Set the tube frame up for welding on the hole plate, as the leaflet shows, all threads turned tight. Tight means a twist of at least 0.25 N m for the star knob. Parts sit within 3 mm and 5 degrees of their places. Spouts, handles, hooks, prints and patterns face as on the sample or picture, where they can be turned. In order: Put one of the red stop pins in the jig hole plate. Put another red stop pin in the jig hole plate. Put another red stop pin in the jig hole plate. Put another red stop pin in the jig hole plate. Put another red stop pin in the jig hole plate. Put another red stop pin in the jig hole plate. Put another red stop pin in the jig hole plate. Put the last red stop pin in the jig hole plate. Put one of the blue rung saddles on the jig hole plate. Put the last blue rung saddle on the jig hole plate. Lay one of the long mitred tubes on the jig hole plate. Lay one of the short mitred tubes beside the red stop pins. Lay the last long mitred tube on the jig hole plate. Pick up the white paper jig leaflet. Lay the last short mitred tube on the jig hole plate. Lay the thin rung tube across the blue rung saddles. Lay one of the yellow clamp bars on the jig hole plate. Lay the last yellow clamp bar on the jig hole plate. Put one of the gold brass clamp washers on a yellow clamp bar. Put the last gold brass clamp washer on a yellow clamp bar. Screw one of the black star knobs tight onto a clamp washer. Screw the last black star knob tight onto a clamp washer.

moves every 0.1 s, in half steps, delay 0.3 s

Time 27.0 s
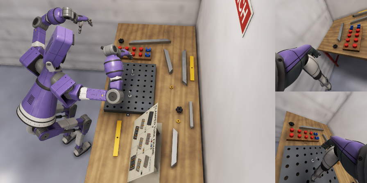C556 R462826538500600500568500573096t515488623i521606624m504606625r487607622e455817456 L384822620500600500431500427096t515512623i521394624m504394625r487393622e301808616

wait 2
Li501500500r500511501
Li502500500m501500500r500542494
Li502500500m502500500r502563467
Lr503551448
Lr503523456
hold
Lr500500492
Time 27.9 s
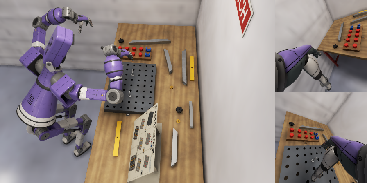C556 R462826538500600500568500573096t515488623i521606624m504606625r487607622e455817456 L384822620500600500432500427096t515512623i523394624m506394625r489457591e301808616

Li501502501
R500500496 L496504500500502500500t500494501i501509501m500506500
R499500490 L492508499500504500500t500489501i500514501m500512500
R497500480 L482518495500508500500t500489501i500512500m500512500
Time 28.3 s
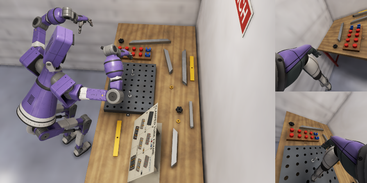C556 R462826538500600500568500573096t515488623i521606624m504606625r487607622e455817456 L384822620500600500432500427096t515512623i523394624m506394625r490460568e301808616

R496500466 L469528492500512500500t500488500i500510500m500512500
R494500450 L455542491500518500500t500487500i500511500m500512500
R494498438 L443554488500524500500t500488500i500511500m500512500
R493500424 L435564487500528500500t500497500i500499500m500501500r500499499
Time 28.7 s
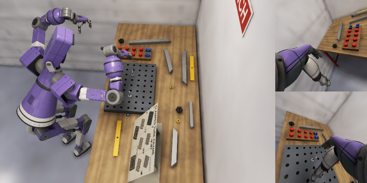C556 R462826534500600500568500573096t515488623i521606624m504606625r487607622e454817453 L381826620500600500428500431075t515499624i524410626m506407625r490460567e296811615

R490500411 L429570485498530500500t500488499i500504499m500505499r500499498
R489500399 L429566485498530500500t500498500i500503500m500503500r500500499
R489498397 L441554488500524500500t500497500m500505500
R491500400 L459540491500518500500t500493500i500504500m500504500
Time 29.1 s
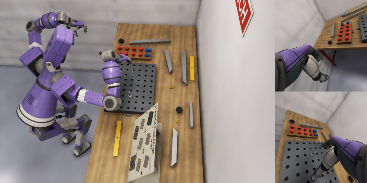C556 R461826522501600500568499573096t515488623i521606624m504606625r487607622e449819438 L370837617500600501418501443059t515490624i524417626m506416625r490460566e278819611

R491500406 L473528494498512502500t501481497i499508499m500508498r500500497
R492500420 L486512497t500501500i500499500m501500500r500500501
R493500436e451510453 L494506500500502500500r500500501
R495500452e466514468 Lm500496501
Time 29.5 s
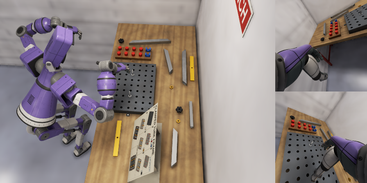C556 R458826501501600500568499573096t515488623i521606624m504606625r487607622e435821419 L359847615501600500410501457044t515482624i524423625m506422625r490460565e265822604

R498500470e479506483
R499500484e489504491
hold
hold
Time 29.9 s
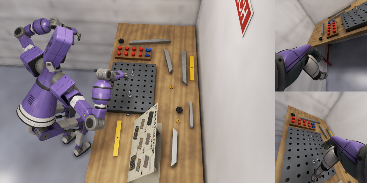C556 R457826488501600500568499573096t515488623i521606624m504606625r487607622e427823412 L358848615500600500409500459048t515485624i524421625m506421625r490460566e264822603

hold
R500496500e496492496 L500494500
R500486500e487472491 L500484500e502490502
R500470498e483452487 L500470500e504484502
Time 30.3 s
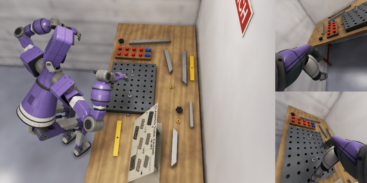C556 R457826488500600500568500573096t515488623i521606624m504606625r487607622e427823411 L358848615500600500409500459049t515485624i524421625m506421625r490460566e264822603

R500456500e487444489 L500458498e508478503
R500448500502500500500e489440493 L500450500e508474505
R500454500e491446493 L500452500e508474503
R500456500e491446493 L500454500e506470502
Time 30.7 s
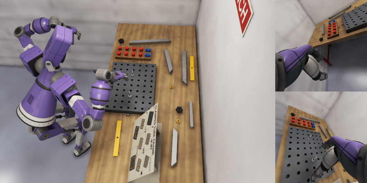C556 R457820487500600500568500573096t515488623i521606624m504606625r487607622e424815410 L358842615500600500409500459049t515485624i524421625m506421625r490460566e265819604

R500456500500500498500e491444493 L500456500e504466500
R500454500e492442495 L500454500e504464500
R500452500e492444495 L500454500e506466502
R500456500e494448496 L500456500e506470502
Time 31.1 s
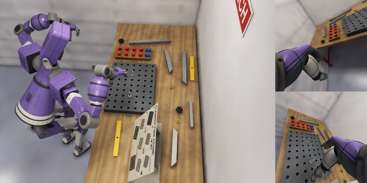C556 R457811487501600501568499573096t515488623i521606624m504606625r487607622e423803409 L358832615500600500409500459049t515485624i524421625m506421625r490460566e266813604

R500460500e496454496 L500460500e506472502
R500458500e496450496 L502458500e506470500
R502454502e494444496 L500454500e508468501
R502460502e492444495 L500460500e506472500
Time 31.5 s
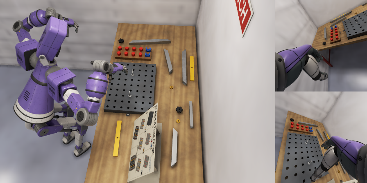C556 R457803487501600500568499573096t515488623i521606624m504606625r487607622e422792408 L358824615500600500409500459049t515485624i524421625m506421625r490460566e267807605

R500468500e487444491 L500468500e504474498
R500480500e483450489 L500482502e502482498
R500494500498500502500e488468495 L500496502e504498498
hold
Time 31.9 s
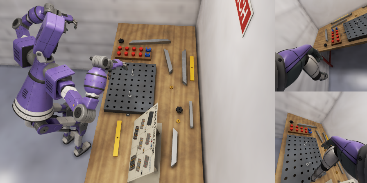C556 R457794487501600500568499573096t515488623i521606624m504606625r487607622e420781407 L358816615500600500409500459049t515485624i524421625m506421625r490460566e269801605

hold
R500498500 L500496500500500500500
hold
B500500499
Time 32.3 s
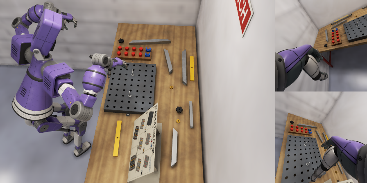C556 R457793488500600499568500573096t515488623i521606624m504606625r487607622e419777406 L358815615500600500409500459049t515485624i524421625m506421625r490460566e269801604

L500500500 B502502493
B505504483
B509507471
B512509461
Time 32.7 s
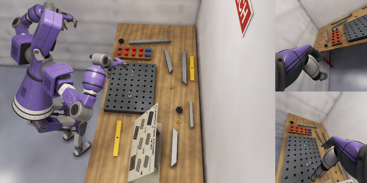C556 R457793487500600500568500573096t515488623i521606624m504606625r487607622e418777406 L358814615500600500409500459049t515485624i524421625m506421625r490460566e270800605

B515511450
B518513442
B520514433
B522516428
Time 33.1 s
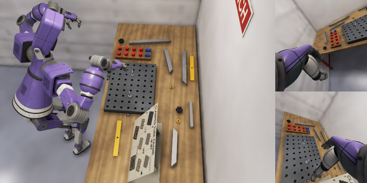C556 R457793479500600500576500565096t515488623i521606624m504606625r487607622e410777403 L372814617500600500405500469049t515485624i524421625m506421625r490460566e283800616

B524517422
B525517420
B526517416
B526518415
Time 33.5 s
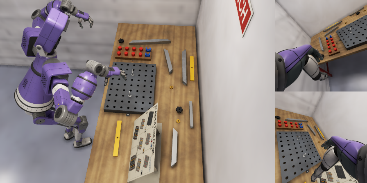C556 R454793466500600500586500551096t515488623i521606624m504606625r487607622e392777399 L395814616500600500401500486049t515485624i524421625m506421625r490460566e311800634

B526518415
B524517420
R500500498 B523516423
B522515428
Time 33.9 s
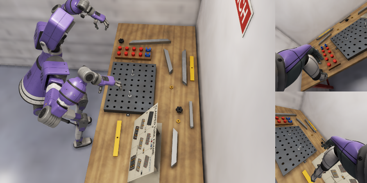C556 R448793449500600500596500529096t515488623i521606624m504606625r487607622e371777399 L426814609500600500401500510049t515485624i524421625m506421625r490460566e349801646

B520514436
B517513444
B514511453
B511508462
